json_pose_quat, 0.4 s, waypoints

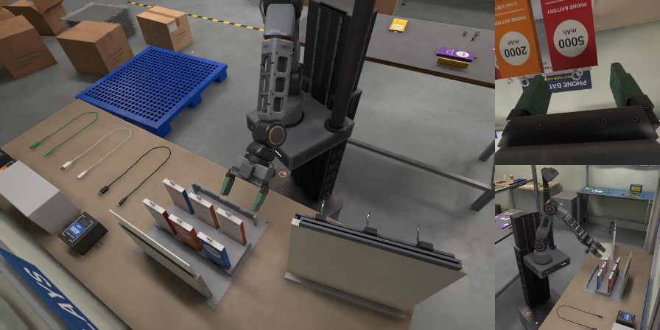R 442 307 184, 75 35 -57, -43 90 -1, 86. Base. Camera 596 670 786, -29 -57 -77, -84 53 -7
{"arm": {"position": [0.442, 0.307, 0.184], "rotation": [0.455, -0.199, 0.863, 0.097], "gripper": 0.086}, "base": [0.000, 0.000, 0.000]}

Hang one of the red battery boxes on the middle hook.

{"arm": {"position": [0.449, 0.302, 0.180], "rotation": [0.451, -0.192, 0.866, 0.097]}}
